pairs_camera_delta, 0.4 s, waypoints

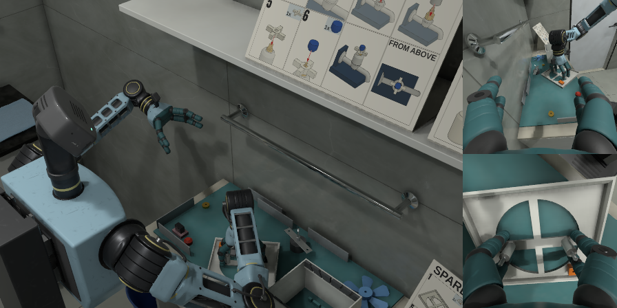R 31 303 1660, 4 80 60, -97 -11 21, 91, tips 18 -53 131, 19 54 131, -19 53 131, -19 -52 132. L -147 -61 1771, 71 60 -38, -71 59 -38, 112, tips 19 66 131, 19 -66 131, -19 -66 131, -19 66 131. Camera 1264, -5 -80 -60

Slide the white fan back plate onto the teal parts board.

R: position x=+1 y=+8 z=-11 rotation rx=+1.1 ry=+21.2 rz=+15.8 grip=+1 thumb thumb_x=+0 thumb_y=+0 thumb_z=+0 index index_x=+0 index_y=+1 index_z=-1 middle middle_x=+0 middle_y=+1 middle_z=+0 ring ring_x=+0 ring_y=-2 ring_z=-1 | L: position x=+0 y=+0 z=+0 rotation rx=+0.1 ry=+0.0 rz=+0.0
